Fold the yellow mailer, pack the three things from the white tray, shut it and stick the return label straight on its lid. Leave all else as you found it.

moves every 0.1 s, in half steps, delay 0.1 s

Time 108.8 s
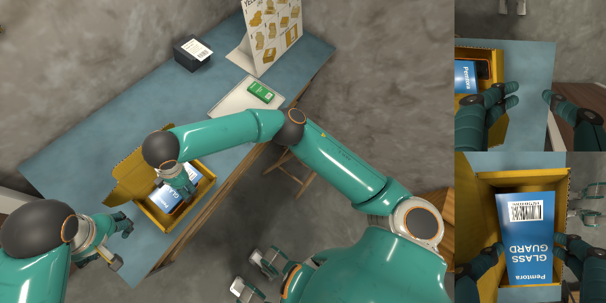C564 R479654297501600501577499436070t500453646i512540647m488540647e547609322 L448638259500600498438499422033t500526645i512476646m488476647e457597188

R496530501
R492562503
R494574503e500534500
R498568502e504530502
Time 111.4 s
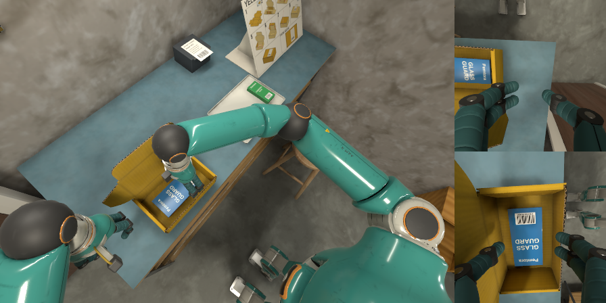C564 R487653304501600501574500432071t500455645i512543647m488543646e555609329 L448638259500600499438499422033t500526645i512476646m488476647e457597188

R579498573500536498500t500502500e581496561
R577498572498536498500t500504500e582498553
R575498572498536498500i500497500m500497500
R575502574500538498500t500502500i500499500m500500501
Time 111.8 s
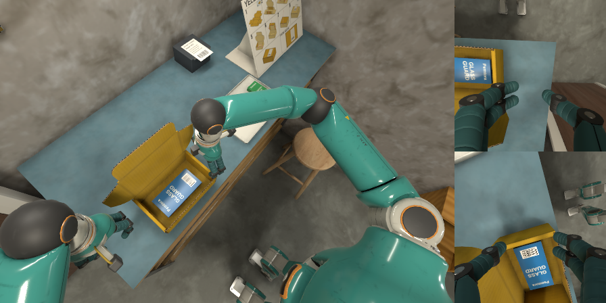C564 R504652319501600500552500415066t500458645i512541647m488540646e574608342 L448638259500600499438499422033t500526645i512476646m488476647e457597188

R573502578500538498500m500501500
R566502581500536500500m500501500
R562502584500536500500
R558504586500536500500e569490515
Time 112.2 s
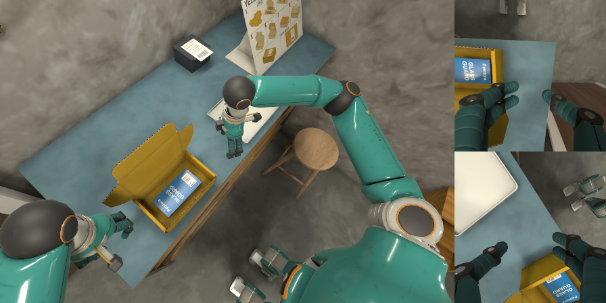C564 R519653337501600500526500403065t500458645i512540647m488540647e592608348 L448638259500600499438499422033t500526645i512476646m488476647e457597188

R557506590500536498500
R557506590500536498500
R555504590500536500500
R555506592500538500500
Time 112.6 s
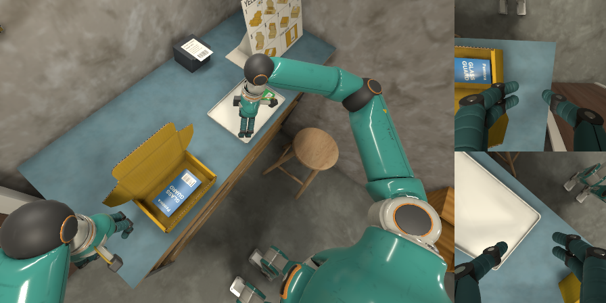C564 R532654357501600499499499400065t500458645i512540647m488540647e605607349 L448638259500600499438499422033t500526645i512476646m488476647e457597188

R555506590500538500500
R555506590500536500500
R555506588502536500500e528494500
R555506590502536498500e523492497
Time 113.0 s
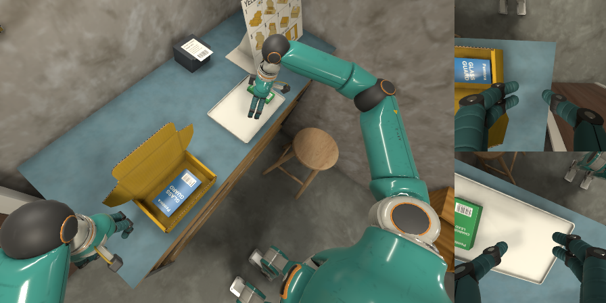C564 R544655376501600499471499404065t500458645i512540647m488540647e613606349 L448638259500600498438499422033t500526645i512476646m488476647e457597188

R555506590500536500500e510494499
R553506589500536500500
R555508590502536498500
R552506583502534498500
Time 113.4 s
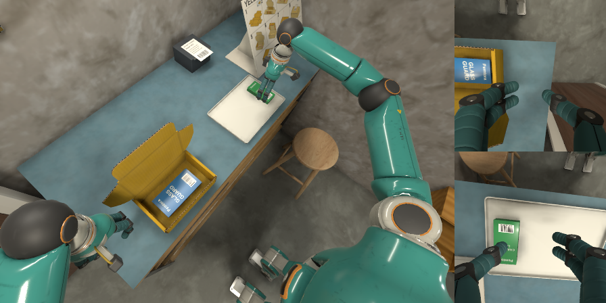C564 R557657396501600498445499416065t500458645i512540647m488540647e613606349 L448638259500600498438499422033t500526645i512476646m488476647e457597188

R532502550502520500500
hold
hold
hold
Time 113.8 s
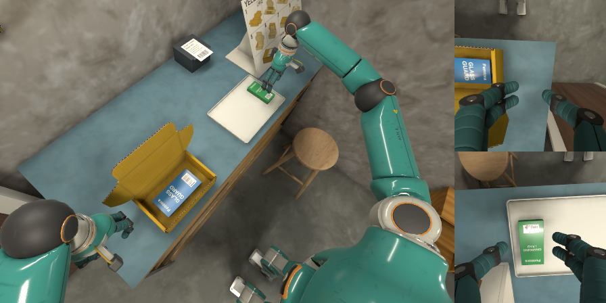C564 R561657403501600499438499421065t500458645i512540647m488540647e612607349 L448638259500600498438499422033t500526645i512476646m488476647e457597188

R484528512 L494494497503488490500
R471552523t500504500i500497500m500497500 L490488497506476481500t500496499i500502500m500503499
R469560520t500502500i500499500m500498500 L486488496509472479500t500498500m500501500
R478552515t500503500i500497500m500497500 L488488496509472479500t500497500m500503500
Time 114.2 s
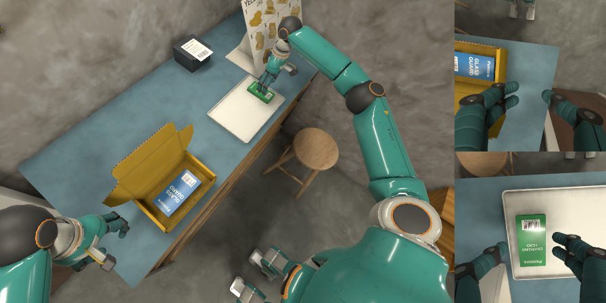C564 R556666406501600499438499421061t500460645i512539647m488539647e604611350 L447636259511599503450508414030t500524645i512477646m488477646e457598187

R489548509t500499500i500501500m500499500 L491488495509472479500t500501500i500499500m500499500
R498540502t500504500i500496500m500496500 L491486495509472479500t500501500i500500501m500500501
R500526500t500505500i500495500m500495500 L489486495509472479500t500501500m500499500
R502510502t500505500m500495500 L489488495509472479500
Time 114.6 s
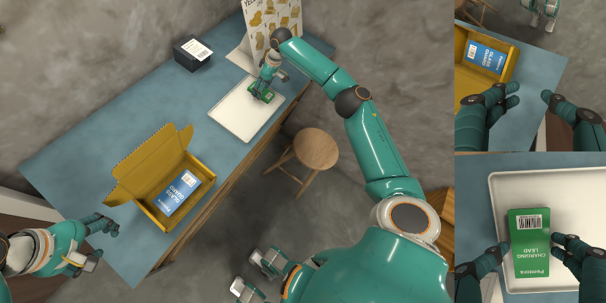C564 R555674407501600499438500421056t500463645i512536647m488536647e602616350 L445633258525596514471521406031t500524645i512477647m488477647e456599184

Rt500505500i500495500m500495500 L490488497509474479500
R500500500t500501500i500499500m500499500 L490488497511472479500
Rt500506499i500495499m500496499 L490488499511472479500
Rt500512497i500491498m500491498 L492490499509472477500
